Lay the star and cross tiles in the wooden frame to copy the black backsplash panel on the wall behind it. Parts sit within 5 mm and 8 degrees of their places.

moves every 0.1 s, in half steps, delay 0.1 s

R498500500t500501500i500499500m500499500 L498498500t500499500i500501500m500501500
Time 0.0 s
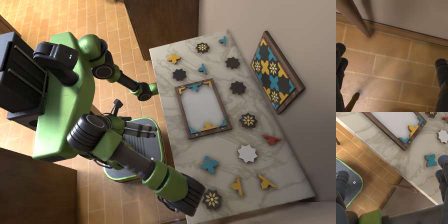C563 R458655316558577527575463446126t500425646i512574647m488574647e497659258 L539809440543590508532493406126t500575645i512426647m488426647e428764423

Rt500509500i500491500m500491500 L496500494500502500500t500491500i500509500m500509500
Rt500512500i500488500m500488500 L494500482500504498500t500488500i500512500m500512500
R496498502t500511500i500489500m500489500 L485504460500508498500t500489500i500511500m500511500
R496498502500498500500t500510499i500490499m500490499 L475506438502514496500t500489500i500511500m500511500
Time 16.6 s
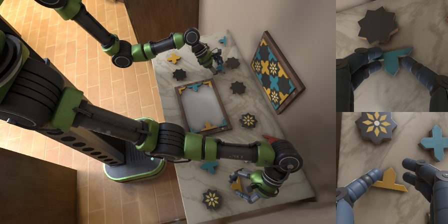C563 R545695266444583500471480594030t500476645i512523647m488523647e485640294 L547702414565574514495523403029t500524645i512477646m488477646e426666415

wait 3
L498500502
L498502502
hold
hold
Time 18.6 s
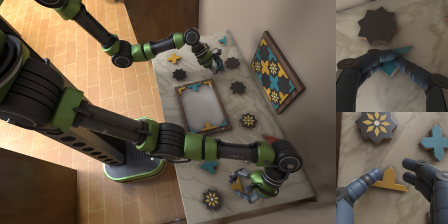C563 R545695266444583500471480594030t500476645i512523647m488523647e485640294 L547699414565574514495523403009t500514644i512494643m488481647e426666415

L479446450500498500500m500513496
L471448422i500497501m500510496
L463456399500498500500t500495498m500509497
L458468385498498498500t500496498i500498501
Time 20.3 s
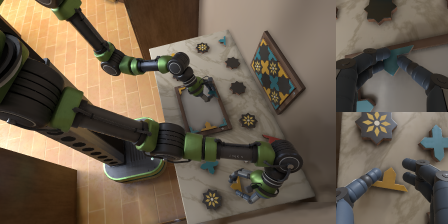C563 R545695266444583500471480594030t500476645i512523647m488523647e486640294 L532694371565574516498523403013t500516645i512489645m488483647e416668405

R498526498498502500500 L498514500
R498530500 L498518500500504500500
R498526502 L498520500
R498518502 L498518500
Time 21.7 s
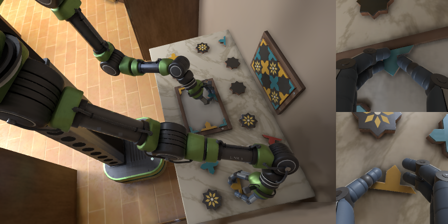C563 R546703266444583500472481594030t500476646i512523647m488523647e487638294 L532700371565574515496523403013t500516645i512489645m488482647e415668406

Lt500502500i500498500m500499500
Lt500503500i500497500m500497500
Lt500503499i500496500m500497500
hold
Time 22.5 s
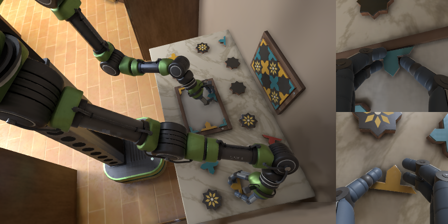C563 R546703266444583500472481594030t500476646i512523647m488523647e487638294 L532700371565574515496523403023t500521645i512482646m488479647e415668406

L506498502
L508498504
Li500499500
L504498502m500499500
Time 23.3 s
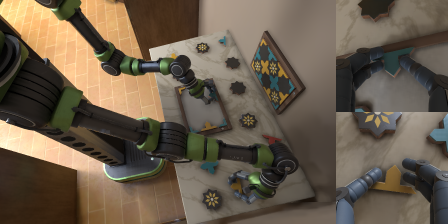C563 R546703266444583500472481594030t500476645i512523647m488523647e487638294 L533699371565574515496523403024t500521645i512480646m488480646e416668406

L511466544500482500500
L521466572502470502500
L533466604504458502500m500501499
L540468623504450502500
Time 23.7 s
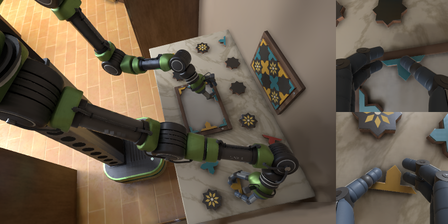C563 R545703266444583500472481594030t500476645i512523647m488523647e487638294 L535693380562575523508523403024t500521645i512480646m488479647e419668406

L544472635504446502500
L546478639504444502500
L546486641504444502500
Rt500498501 L546494641504444502500
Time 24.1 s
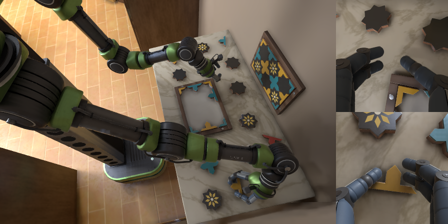C563 R546703266444583500472481594030t500476645i512523647m488523647e487638294 L542689401552575541534526410024t500521645i512480646m488480646e425666407

L546502641502444502500
L546508641502442502500
L548514641502442504500
L548520639502444504500
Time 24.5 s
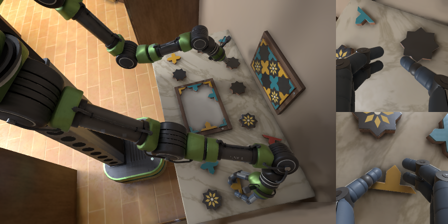C563 R546703266444583500472481594030t500476646i512523647m488523647e487638294 L551690429531575559566528430024t500521645i512480646m488480646e440660412

L544526631502448504500
L540528619502452502500
L529524592502464502500
L519518562502476500500
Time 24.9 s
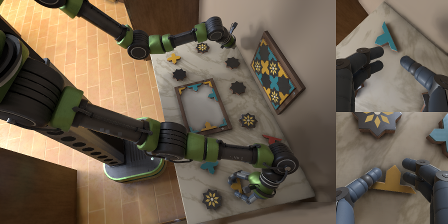C563 R546703266444583500472481594030t500476646i512523647m488523647e487638294 L559694452509575566584530455024t500521645i512480646m488480646e454650417

Rt500499500 L508510532500488500500
hold
hold
hold
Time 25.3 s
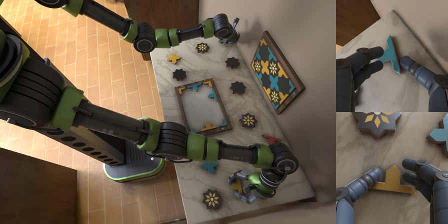C563 R545703266444583500472481594030t500476645i512523647m488523647e487638294 L561696458503575566587531461024t500521645i512480646m488480646e457647419

Rt500503500i500495500m500495500
Rt500504500i500494500m500494500
Rt500505500
Rt500505500i500494499m500494499
Rt500504501i500496500m500496500
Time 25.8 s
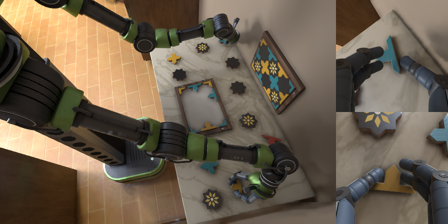C563 R546703266444583500472481594021t500480645i512518647m488518647e487638294 L561696458503575566587531461024t500521645i512480646m488480646e457647419

Rt500504500
Rt500510496i500493497m500492497
Rt500519491i500486494m500484493
R496498502500500498500t500518491i500487494m500483493
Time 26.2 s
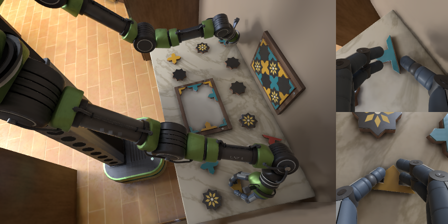C563 R545703266444583500472481594014t500483645i512512645m488517647e487638294 L561696458503575566587531461024t500521645i512480646m488480646e457647419

R496492500498500482500t500511496i500495499m500485495
R494486502496498466500t500502500i500505503m500488497
R490478502495500454500t500503500i500506503m500487496
R488466504495502450500t500505498i500503501
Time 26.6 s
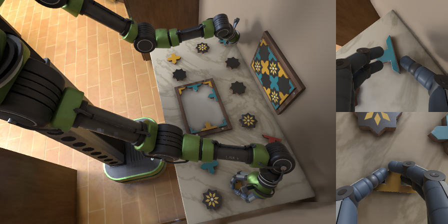C563 R546702266455589499470486594010t500485644i512506644m488518647e477648295 L561696458503575566587531461024t500521645i512480646m488480646e457647419

R486456510497510448500
R480454522505522438500t500508497i500498499m500487495
R472458536513534430500
R463462549525546422500t500510497i500498499m500486495
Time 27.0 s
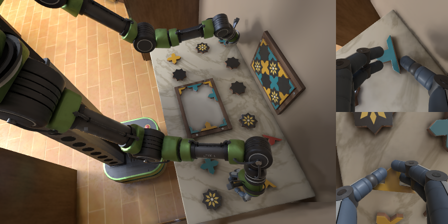C563 R544696268488599501475496597011t500484644i512507644m488517647e459660297 L561696458503575566587531461024t500521645i512480646m488480646e457647419

R459464559535554422500
R457468565543558427500t500509497
R459472567547560437500t500508497m500487495
R459476569551560447500t500507498i500501501m500488496
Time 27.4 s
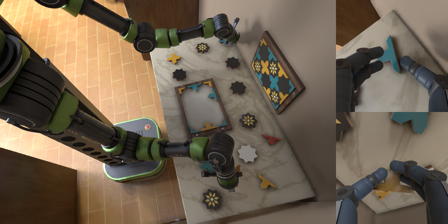C563 R538690279537591517502481598010t500485644i512506643m488517647e436668300 L561696458503575566587531461024t500521645i512480646m488480646e457647419

R461480569555558455500t500506498
R461482569559556463500t500504499i500502501m500489496
R461486569560556469500t500503499i500503501m500491497
R461488569562556475500m500490497
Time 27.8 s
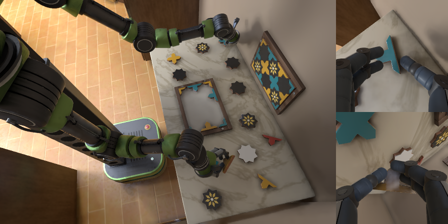C563 R532686292567570525525446581011t500484645i512507644m488517647e418671303 L561696458503575566587531461024t500521645i512480646m488480646e457647419

R463492569562554481500t500501500i500504502m500492498
R463494569564552487500i500503501m500492497
R465496568564552493500t500504499i500501500m500492497
R463500569564550499500t500504499i500501500m500493498
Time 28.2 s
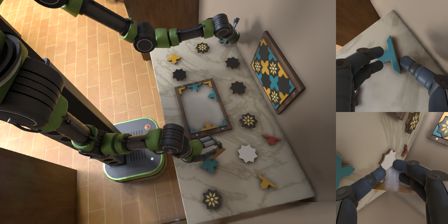C563 R526685304582552523539419544014t500482646i512511645m488516647e405670304 L561696458503575566587531461024t500521645i512480646m488480646e457647419

R463502569562550505500t500505498
R465506568562548511500t500506498i500499500m500493497
R465508568560548515500m500492497
R465512568560548521500t500507498i500497500m500491497
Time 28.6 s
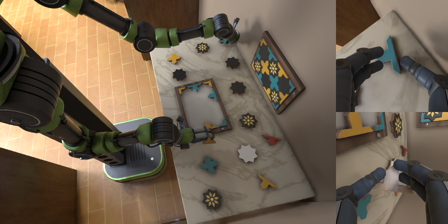C563 R521685315587547516548412503014t500482645i512511645m488516647e399669303 L561696458503575566587531461024t500521645i512480646m488480646e457647419

R465512570558548525500t500508497i500497499m500490496
R467514570558546529500
R467516568556546535500t500507498m500491497
R467520568555546541500t500506498i500501500
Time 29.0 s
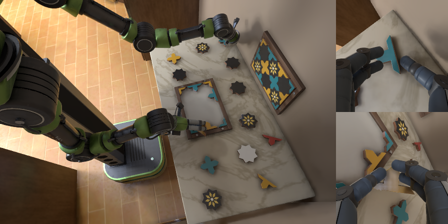C563 R515688328582557509553430453012t500483645i512508645m488517647e397669300 L561696458503575566587531461024t500521645i512480646m488480646e457647419

R467522566551546545500i500501500m500490496
R469524564545544547500
R473522556539540545500
R479518542528530536500
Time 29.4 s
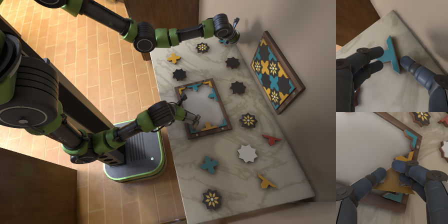C563 R509692340566575507550463422012t500483645i512508644m488517647e402669299 L561696458503575566587531461024t500521645i512480646m488480646e457647419

R486512528520520526500t500507497i500499499m500489496
R492506514t500505498i500501500m500490497
Rt500502499i500502501m500492497
Rt500503499
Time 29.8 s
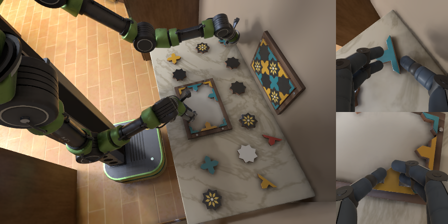C563 R507695345555583509544480413012t500483645i512508644m488517647e405670300 L561696458503575566587531461024t500521645i512480646m488480646e457647419

Rt500505499i500501501m500491497
R498498500500500500500i500499500
Rt500506498
Rt500506498
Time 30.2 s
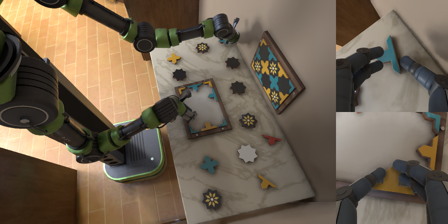C563 R507695345555583509544480413013t500483645i512509645m488516647e405670300 L561696458503575566587531461024t500521645i512480646m488480646e457647419

R498500500t500505499i500501500 L498500500t500498500i500503500m500502500
R500506500502502500500t500504499 L498512500502500500500t500494498i500505498m500504499
R500512500504504502500m500492498 L500522500t500498500i500502500m500502500
R500516498 L500528500t500494498i500505499m500505499
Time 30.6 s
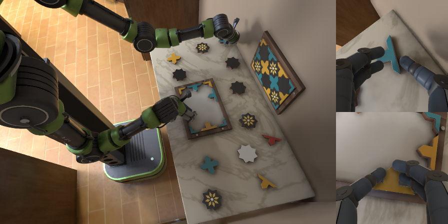C563 R507695345555583509544480412013t500482645i512510645m488516647e404670300 L561697458503574567587531461018t500518644i512483646m488482646e458647419

R498520498t500504499 L500526498t500487495i500510497m500510497
R498520500 L498522498t500498500i500501500m500501500
R498518500m500493497 L496516500t500506503i500496502m500497502
R498514500 L496510500t500509504
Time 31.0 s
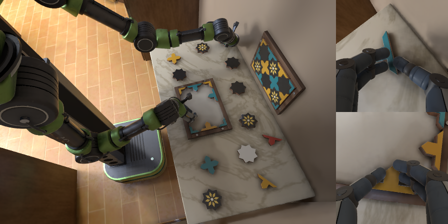C563 R507699345554583509543482412014t500482646i512510645m488516647e404670300 L561702458503574567587531461006t500511642i512488645m488487645e458646419

R498510500t500503499i500501501m500493498 Li500496501
hold
Lm500499500
Lt500503501
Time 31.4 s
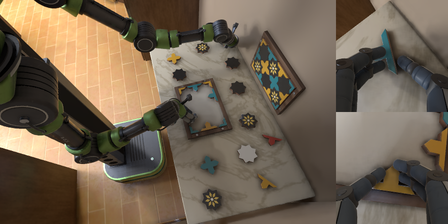C563 R507701345555583509543482412014t500482646i512511646m488516647e403670300 L561703458503574567587531461017t500517645i512482647m488483647e458646419

Rm500494498
hold
Rt500502500m500496499 Lt500497501i500505500m500505500
Rt500501500m500499500 Lt500496500
Rt500499500i500501500m500501500 Lt500495500m500505500
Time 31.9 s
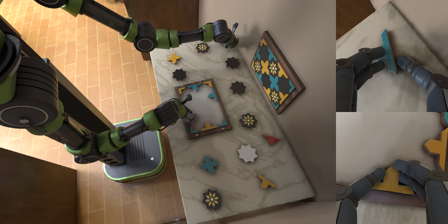C563 R507701345554583509543482412015t500481646i512511646m488516647e403670300 L561703458503574567587531461014t500516646i512484647m488485647e458646419

Rt500498500i500503500m500502500 Lt500499500i500501500m500501500
Rt500496500i500504500m500503500 Lt500493497i500505498m500506498
Rt500496500i500505500m500504500 Lt500487494i500511496m500511496
Rt500496500 Lt500483492i500513495m500514494
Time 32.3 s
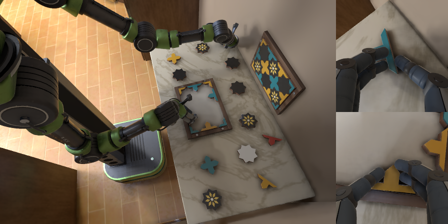C563 R507701345554583509543482412020t500479646i512514646m488519648e403670300 L561703458503574567587531461005t500511644i512489646m488489646e458646419

Rt500496500 Lt500490496i500507498m500511496
Lt500492497m500512495
Lt500494498m500510496
Rt500498500 L498498500500502500500t500495498i500499500m500509496
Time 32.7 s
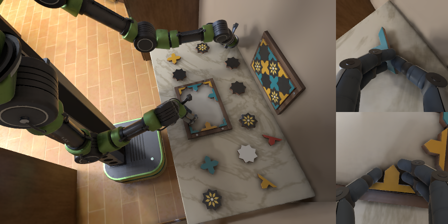C563 R507700345555583509543482412026t500476646i512517646m488522648e403670300 L561703458503574567587531461000t500507643i512497643m488488646e458646419

R496500498 L494498496500508500500t500496499i500498501m500508497
R494500498 L490496490500518500500t500497499i500497501m500507497
R490500498 L482496480500536500500t500498499
R488498498 L474494472500554500500t500498499i500497501m500506498
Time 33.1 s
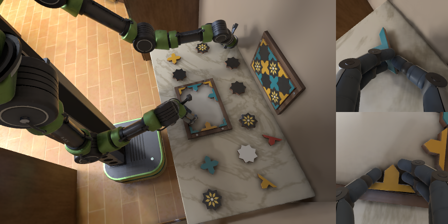C563 R507700345555583510543482412026t500476645i512517646m488522648e403669299 L560703457508574567584531455000t500508644i512495644m488488646e454650418

Rt500499500 L468496466498568500500
L464496464498576498500i500499500m500507497
R496492500 L464496466498578498500t500496499i500501500m500508497
R502486500 L464496466500580498500
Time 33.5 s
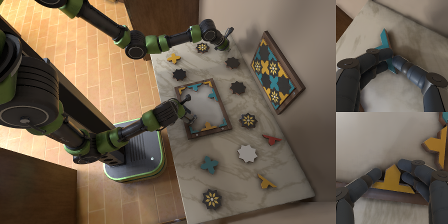C563 R506700345555583509543482411026t500476645i512517646m488522648e402669299 L555703451534575557559531425001t500509644i512493644m488488646e439660419

R508476494500500498500t500499501 L466496470500580500500t500495498m500508497
R518468486500504498500t500501500i500503500m500500499 L468498472500582500500
R535464464498512498500t500503500 L470498476500582500500t500497499m500507498
R557464441498520496500m500499499 L470500478498582500500t500498499i500499500m500506498
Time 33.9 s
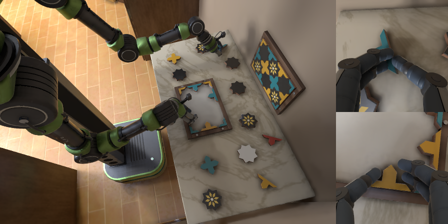C563 R508696343555583509542482411027t500476646i512518646m488521647e405670300 L550702445557575534517530406000t500508644i512494644m488488646e431663422

R579466417496528494500 L472498482498580500500t500499500
R595470401496534494500i500501500 L474498484498580500500i500498501
R602474391494538494500 L476498486500576500500
R606480389494538494500 L480500486500568500500m500505498
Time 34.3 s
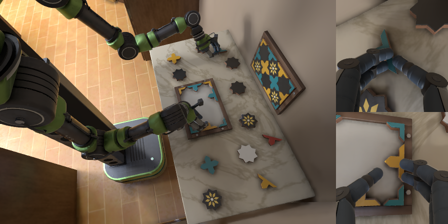C563 R522690329558582498525479406025t500478645i512520646m488521647e415671304 L545702441567575503470530409002t500510645i512493645m488489646e433662426

R606488389494538492500 L486500490500552500500t500498499i500499500
R606494389494538492500 L490502494500534500500t500499500m500504499
R606500389492538494500 Li500498501m500503499
R606508389492540494500 L496500498500506502500
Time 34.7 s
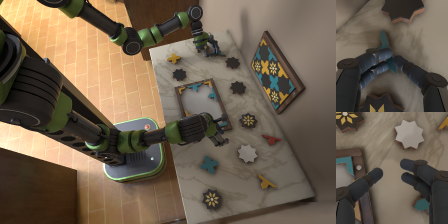C563 R539689311559579483505476403025t500478645i512520646m488521647e426670304 L543703439565574484446530421002t500510645i512492645m488489647e437659429

R606516389492538494500
R605522391492538494500 Lt500499500
R599526397492536496500 L498498498500500500500i500499500m500502499
R589528407492532496500
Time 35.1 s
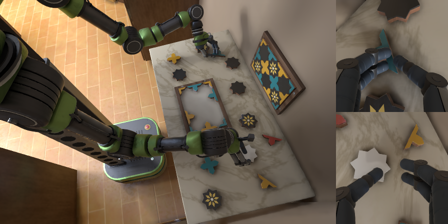C563 R560692288554576465479471406025t500478645i512520646m488521647e445666300 L543703439564575482444529423004t500511646i512490646m488489647e437659430

R567524429494524496500 Lt500500499
R543516455496516496500 Li500499500
R522508478
Lt500498499i500501500m500503499
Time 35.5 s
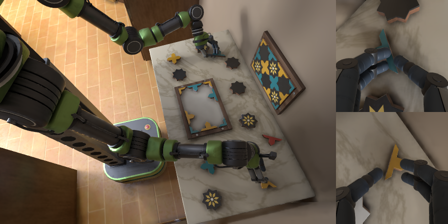C563 R572696276549574455466469411025t500478645i512520646m488521647e454663298 L543703439564575482444529423005t500511645i512489646m488489646e437659429

Lt500494498i500503499m500505498
R498500502500500500500 Lt500491497i500506498m500507498
Lm500508497
Lt500496498i500502499m500505498
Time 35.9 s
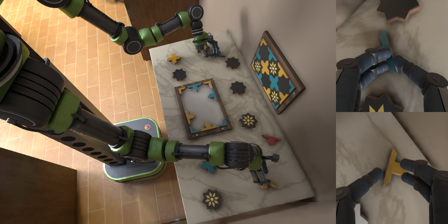C563 R573696276549574454465469412025t500478645i512520646m488521647e454663298 L543703439564575482444529423002t500509644i512492645m488489646e437659429

R498498500 Lt500500499i500498501m500502499
Lt500502500i500496501m500500499
Lt500503500i500494501m500498499
Lt500504501i500494501m500497500
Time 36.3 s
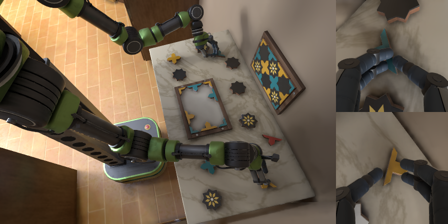C563 R573696276549574454465469412025t500478645i512520646m488521647e454663298 L543703439564575482444529423003t500510644i512492645m488488646e437659429

Lt500505500i500494500m500495500
Lt500509501i500491501m500493501
hold
Lm500496500
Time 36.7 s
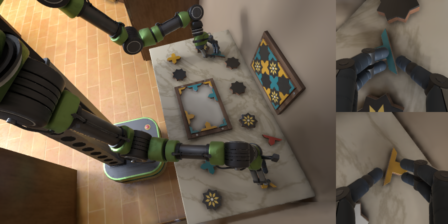C563 R573696276549574454465469412025t500478645i512520646m488521647e454663298 L543703439564575482444529423014t500516645i512485646m488483646e437659429

Lt500504501
L498498500t500504501
L498490500t500505501i500499500
L498480500
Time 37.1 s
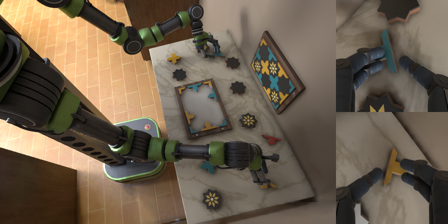C563 R573696276549574454465469412025t500478645i512520646m488521647e454663298 L543702439564575482444529423024t500521645i512480647m488480646e437659430

L498468500500496500500
L500460500500488500500t500499500
L502466500498470500500
L506474500498450498500
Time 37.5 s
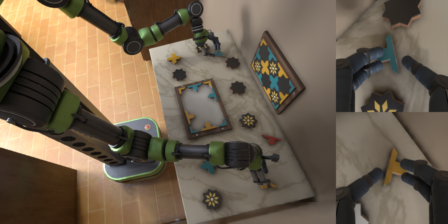C563 R573696276549574454465469412025t500478645i512520646m488521647e454663298 L543697439565575487450529419026t500522646i512480647m488479646e436660429

L508484500496430498500
L510488500496416498500
L512492500496410498500
L512494500496408498500
